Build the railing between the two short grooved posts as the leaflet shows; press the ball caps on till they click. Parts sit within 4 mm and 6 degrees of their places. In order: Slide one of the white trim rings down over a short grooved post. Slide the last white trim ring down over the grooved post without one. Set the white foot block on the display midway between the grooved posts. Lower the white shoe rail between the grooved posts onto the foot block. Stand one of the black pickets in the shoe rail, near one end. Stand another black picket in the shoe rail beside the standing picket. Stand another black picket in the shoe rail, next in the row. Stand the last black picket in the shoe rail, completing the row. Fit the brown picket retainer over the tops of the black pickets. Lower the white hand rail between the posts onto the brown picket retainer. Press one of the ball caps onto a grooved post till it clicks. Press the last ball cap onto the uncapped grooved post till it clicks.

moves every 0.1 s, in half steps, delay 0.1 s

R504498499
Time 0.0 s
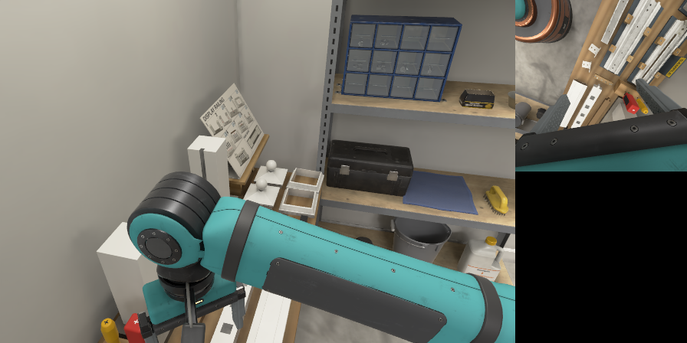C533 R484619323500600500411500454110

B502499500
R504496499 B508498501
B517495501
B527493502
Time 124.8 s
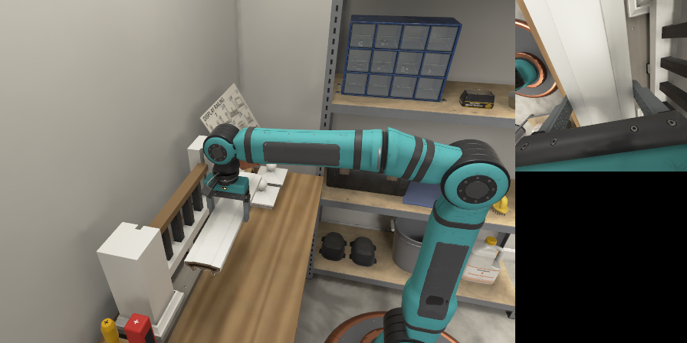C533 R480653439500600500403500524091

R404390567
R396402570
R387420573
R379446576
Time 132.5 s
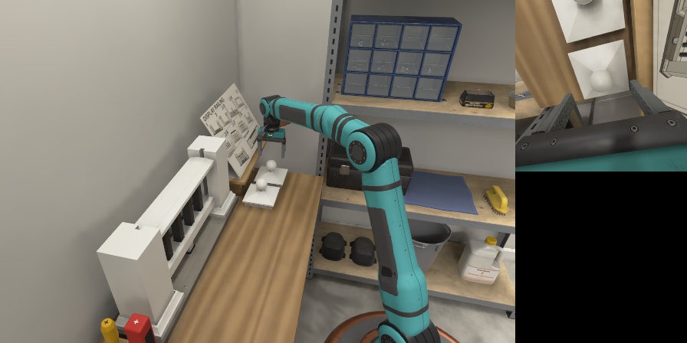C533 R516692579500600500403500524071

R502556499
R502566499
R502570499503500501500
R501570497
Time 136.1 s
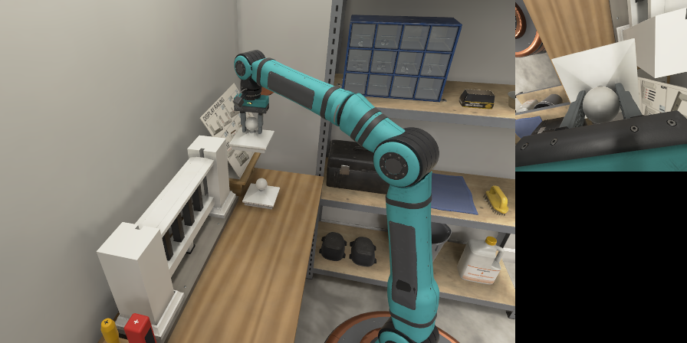C533 R493630522500600501403500524047

R360462493
R356478510
R353490520
R362498525
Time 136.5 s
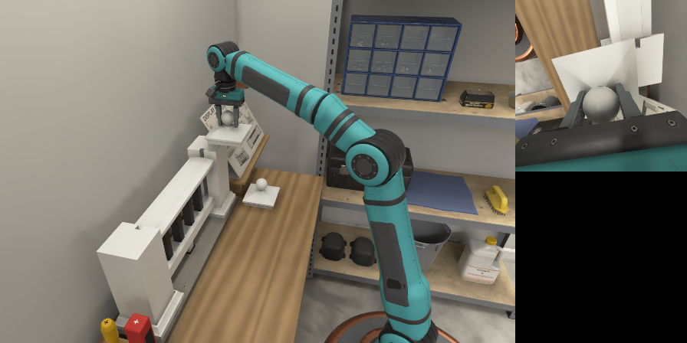C533 R471626522500600500403500524047

R390518521
R427534515
R462534506
hold
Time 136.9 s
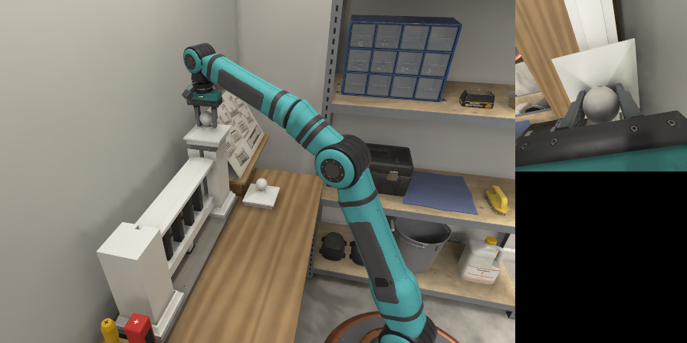C533 R457630525500600500403500524047

hold
hold
hold
hold
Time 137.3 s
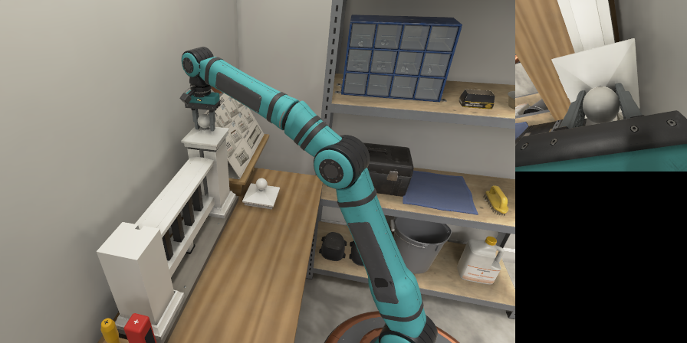C533 R456631525500600500403500524047

hold
hold
R506496500
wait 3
R504496500
hold
hold
R504500499
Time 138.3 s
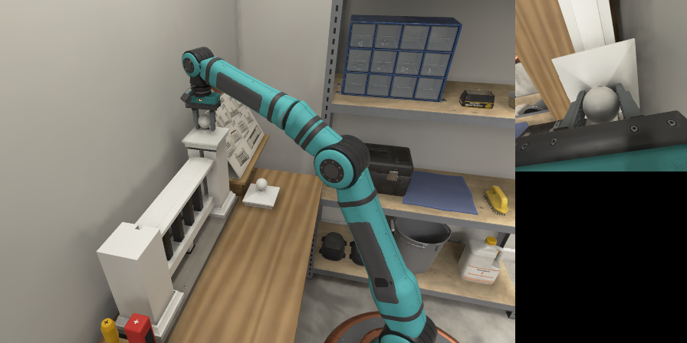C533 R456631525500600500403500524047

R502506499
R502514499
R502518499
R502522499
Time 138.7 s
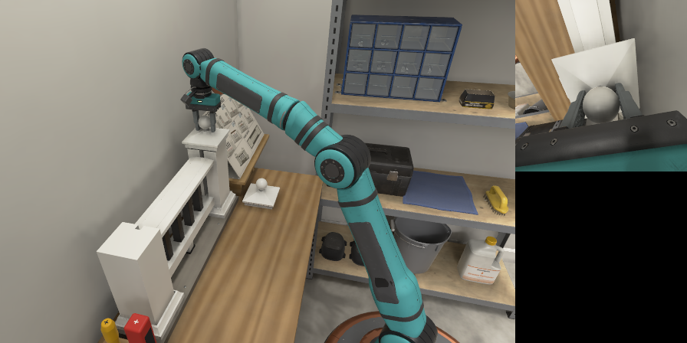C533 R456633526500600500403500524047

R504522499
R504516499
hold
hold
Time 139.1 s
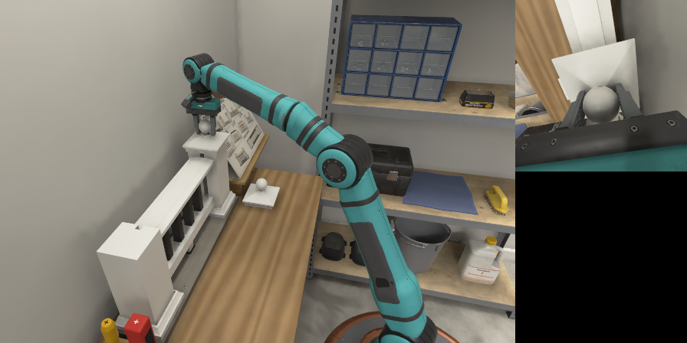C533 R456636525500600500403500524047

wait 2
R502508499
R504518499
R504528499
R504528499
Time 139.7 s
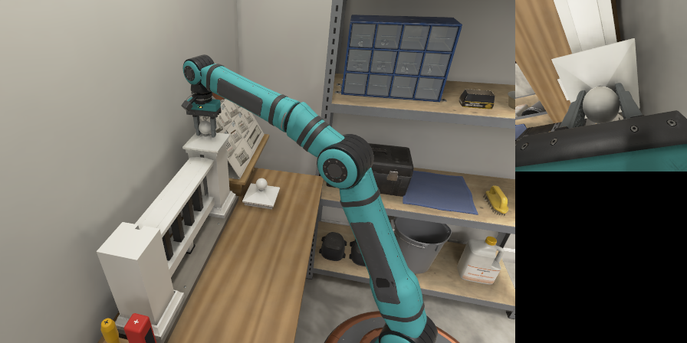C533 R456638525500600500403500524047

R504528500
R503534501
R503534501499500498500
R503530501
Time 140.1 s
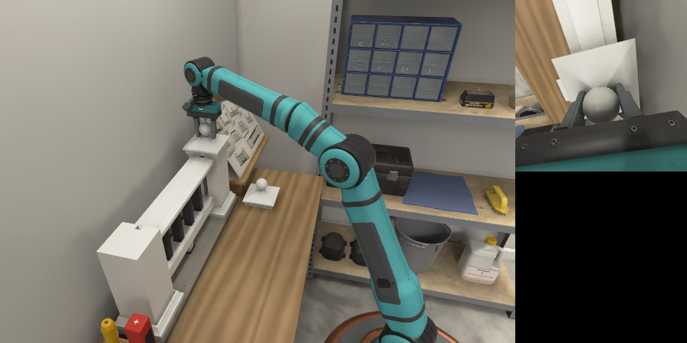C533 R456639525499600501403499524048

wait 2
R504514500
R504502500
R504496500
R504492500
hold
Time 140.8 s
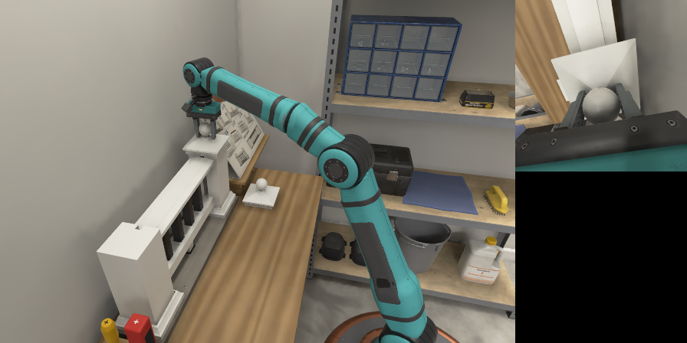C533 R456639525500600500403500524047

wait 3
R504492500501500502517
R504490500
hold
R502486499
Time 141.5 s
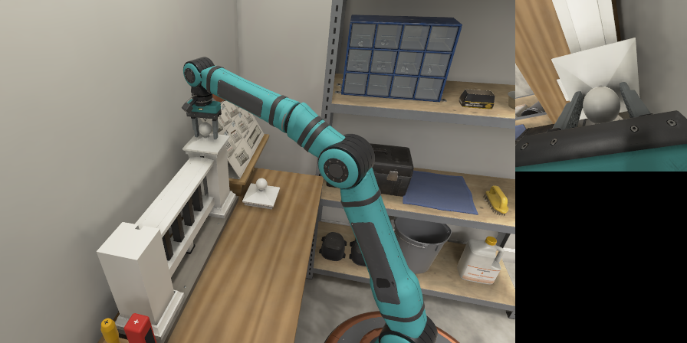C533 R456638526499600501403499524064

R502450499
R507410497
R533386496
R564388493
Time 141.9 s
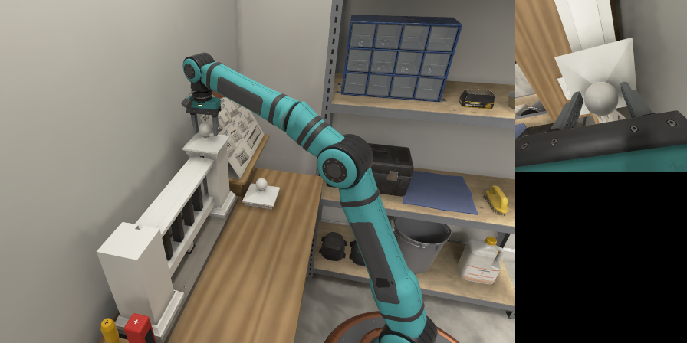C533 R456631526499600501403499524064

R602416493
R628450494
R637502501
R632548514
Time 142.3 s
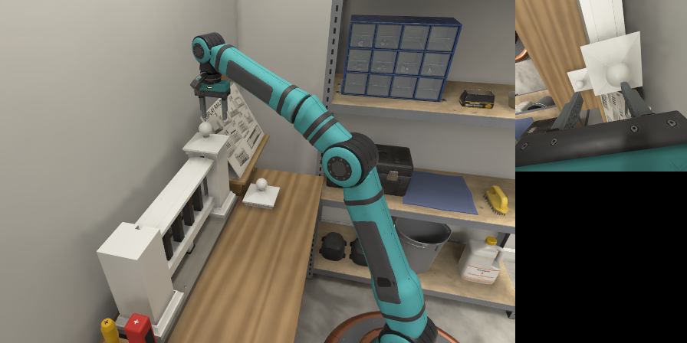C533 R470619525499600501403499524064

R614590523
R598614531
R581628533
R571634535
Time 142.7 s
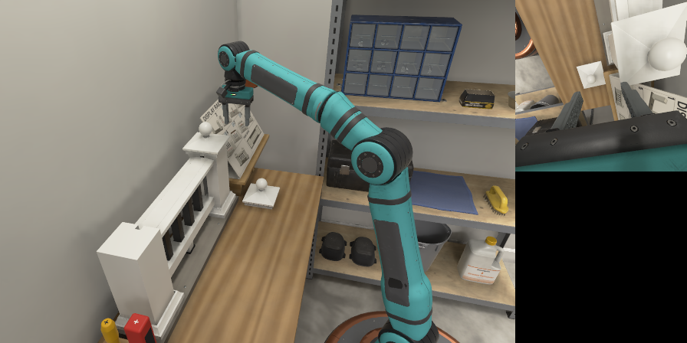C533 R487632528499600500403499524064

R564638538
R557640538
R556642539
R553644538
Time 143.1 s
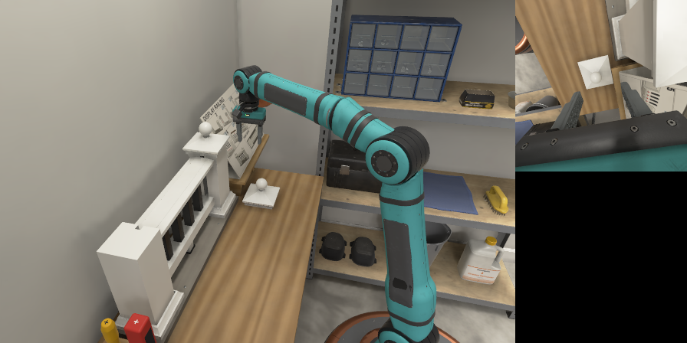C533 R497653534499600500403499524064

R551644538
R547644538499500498500
R533640535
R519628527
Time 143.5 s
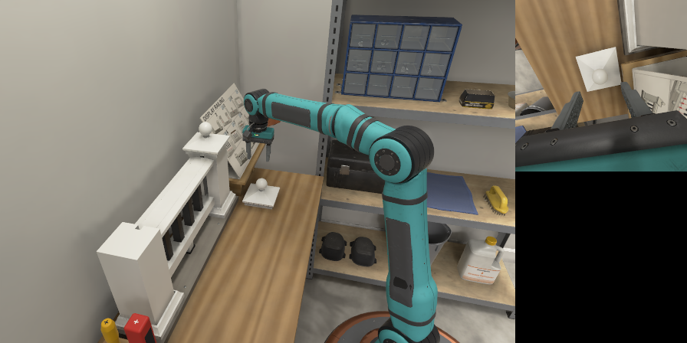C533 R504676540500600500403500524064

R508592516
hold
R503518501
hold
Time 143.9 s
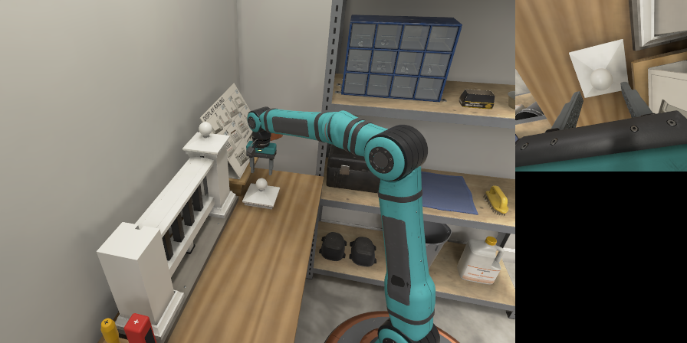C533 R505690543500600499403500524064

hold
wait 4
R499496498
hold
hold
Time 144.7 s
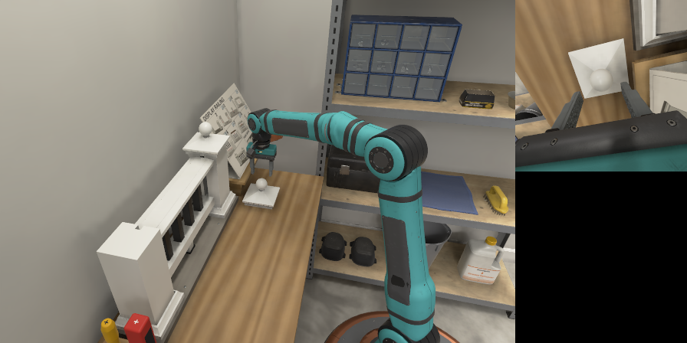C533 R505690543500600500403500524064

R501516497
R501536497
R501554497
R501562497
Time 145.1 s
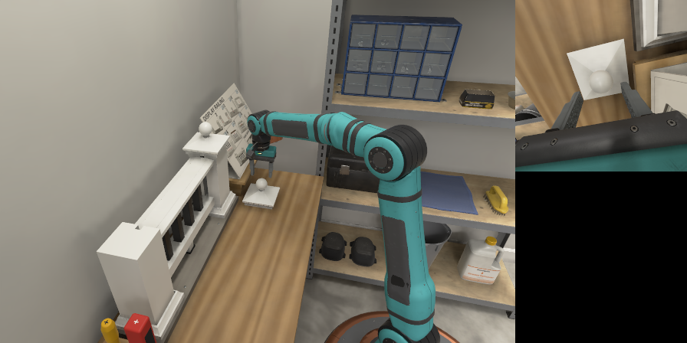C533 R505694543500600500403500524064

R501564497
R501564497
R502564499
R502560499
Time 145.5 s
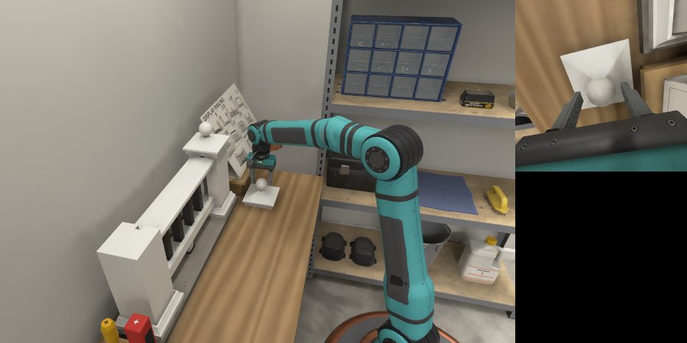C533 R505704542500600500403500524064

R502544499
hold
hold
hold
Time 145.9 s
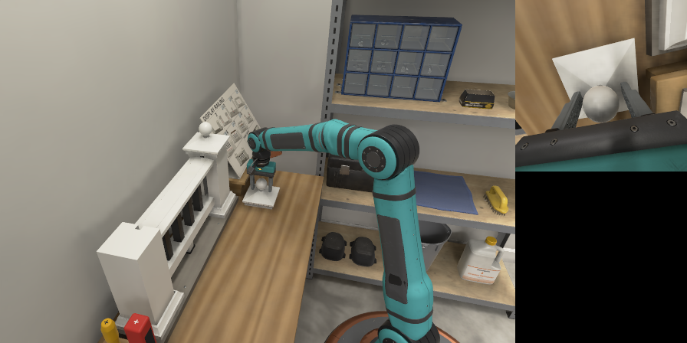C533 R505710543500600500403500524064

hold
R502496499501500502460
R501496497501500502460
R503494497501500502460
R504490494500500500460
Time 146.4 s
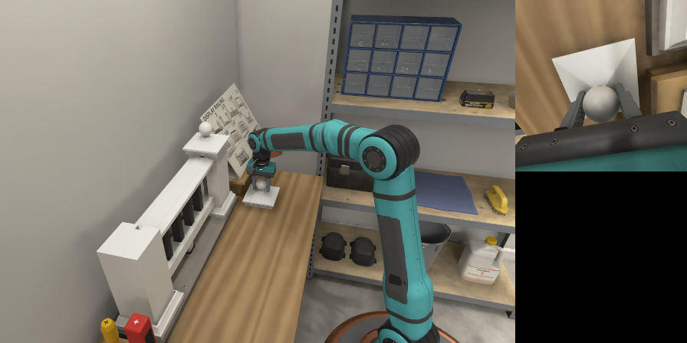C533 R505710542499600500403500524047

R514468480500500500490
R523446459500500500490
R532436428500500500490
R531434402
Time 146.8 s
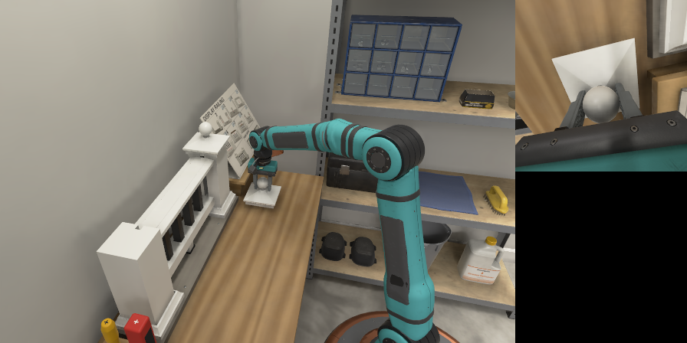C533 R508705538500600500403500524047

R513430388
R492422383
R471410385
R461406387
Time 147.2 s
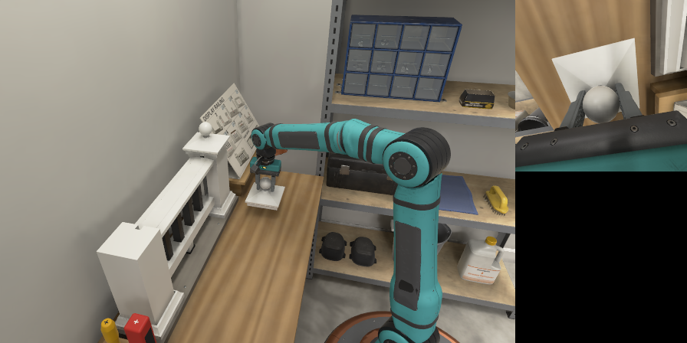C533 R508694521500600500403500524047

R456400391
R456400391
R452398392
R452396392
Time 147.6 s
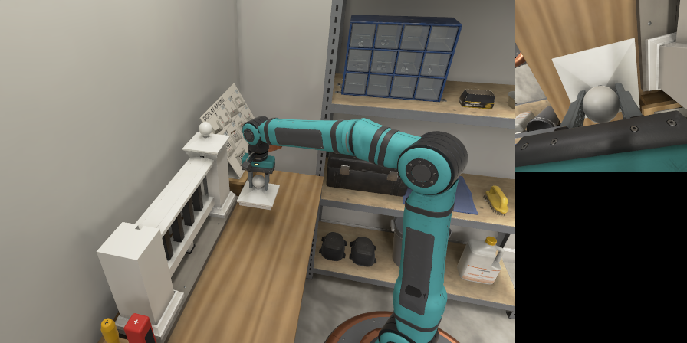C533 R501679504500600500403500524047

R450398393
R451396395
R448398393
R447400394
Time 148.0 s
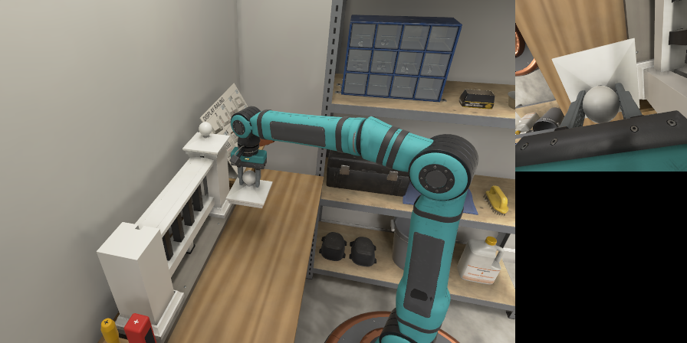C533 R493664488500600500403500524047

R444402393
R441404392
R439406391
R436412389
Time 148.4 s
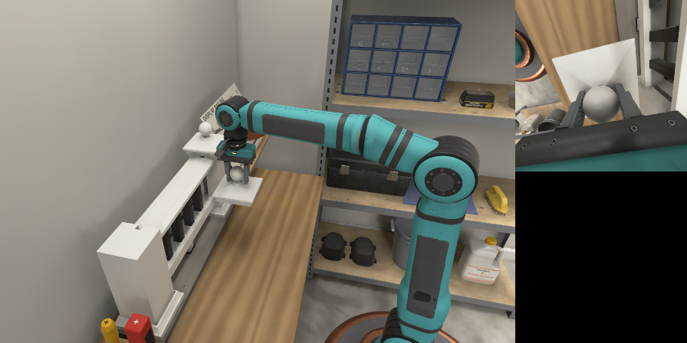C533 R484650472500600500403500524047

R434416388
R431422387
R427426387
R422432386
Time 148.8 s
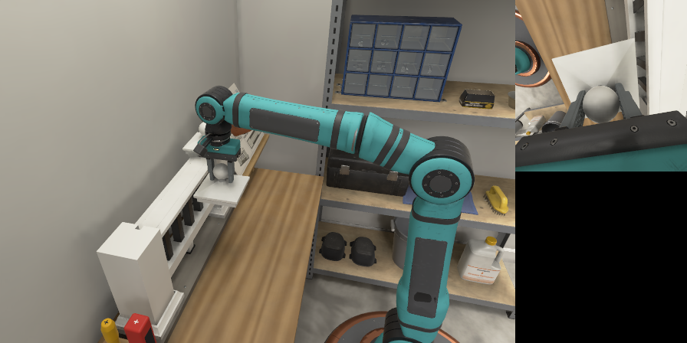C533 R474638456500600500403500524047

R418438386
R413448385
R410458387
R405466386
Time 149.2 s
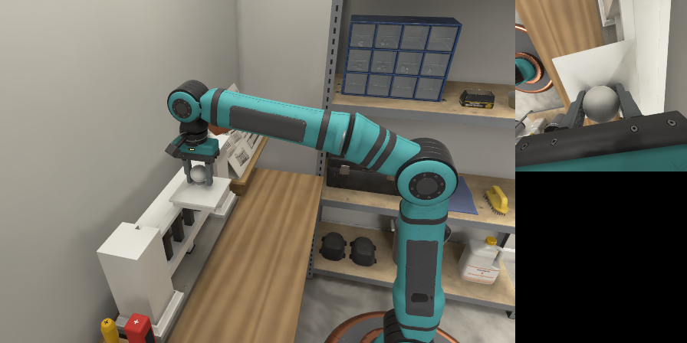C533 R461630438500600500403500524047

R401474388
R398482389
R396486390
R394488391
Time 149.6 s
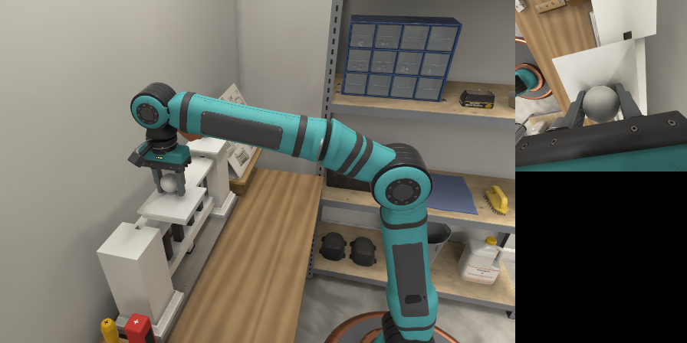C533 R445627422500600500403500524047

R396490390
R400494395
R422514414
R447532441
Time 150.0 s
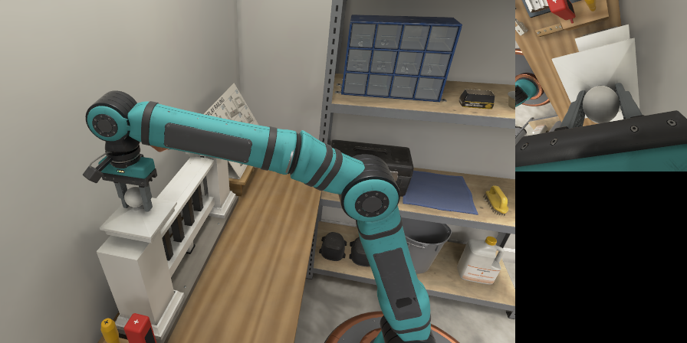C533 R429626406500600500403500524047

R473532470
hold
R498506494
R501500497
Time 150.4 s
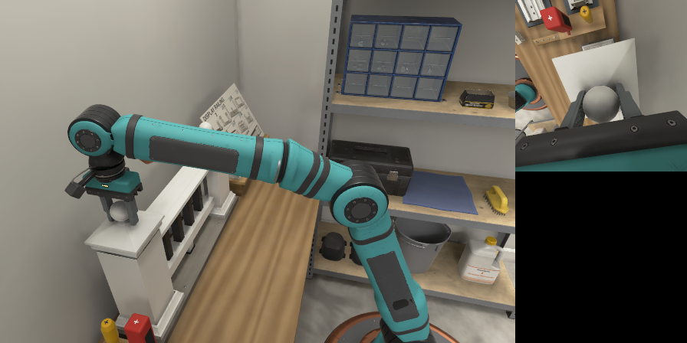C533 R426631402500600500403500524047

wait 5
R504496500
hold
hold
R504502499
R504508499
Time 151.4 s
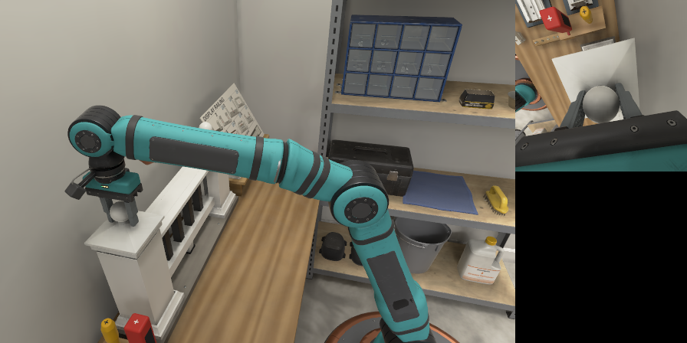C533 R426631402500600500403500524047

R504514499
R504518499
R504522499
R504522499
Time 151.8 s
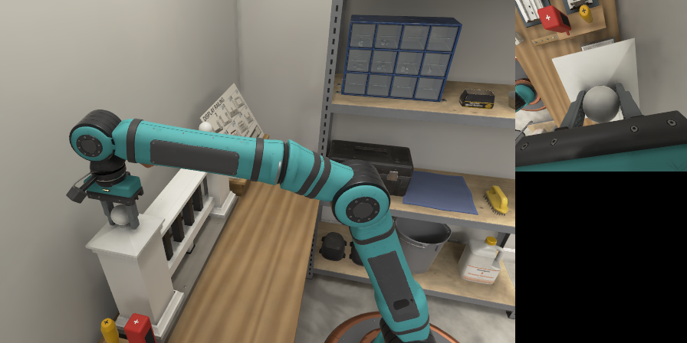C533 R426634402500600500403500524047

R504516499
hold
hold
hold
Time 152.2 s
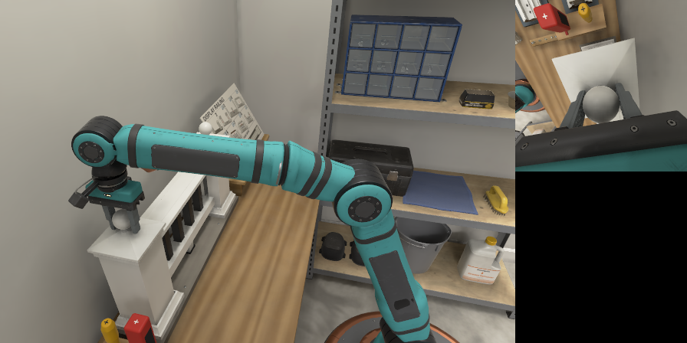C533 R426636402500600500403500524047

R504508499
R504520499
R504528499
R503528501
R502530499
